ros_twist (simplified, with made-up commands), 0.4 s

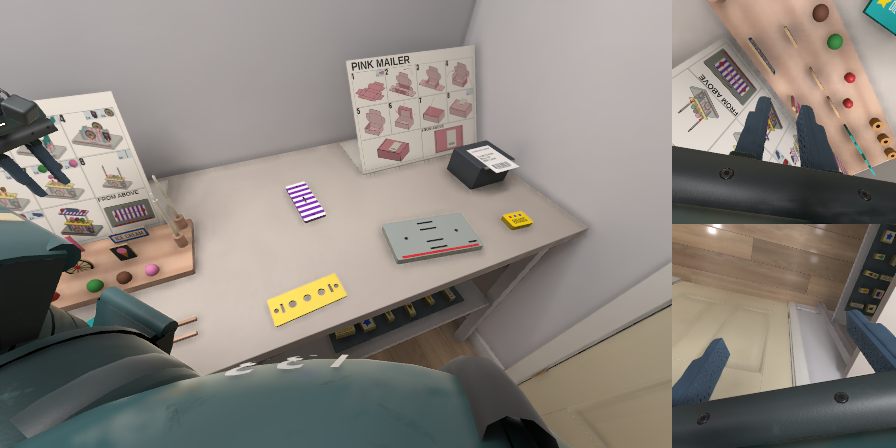R 331 -336 1142, 0 0 -100, 30 95 0, 110. L 221 629 1002, 1 0 -100, -100 1 -1, 26. Base. Head 26 47. Camera 102 35 1285, 62 30 -73, 43 -90 0

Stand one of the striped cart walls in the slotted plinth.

right_twist: {linear: {x: 0.000, y: 0.000, z: 0.000}, angular: {x: 0.00, y: 0.00, z: 0.00}}
right_gripper: {position: 0.110}
left_twist: {linear: {x: -0.150, y: 0.168, z: -0.069}, angular: {x: 0.00, y: 0.01, z: 0.73}}
left_gripper: {position: 0.026}
cmd_vel: {linear: {x: 0.000, y: 0.000}, angular: {z: 0.000}}
head: {pan: 0.00, tilt: 0.00}
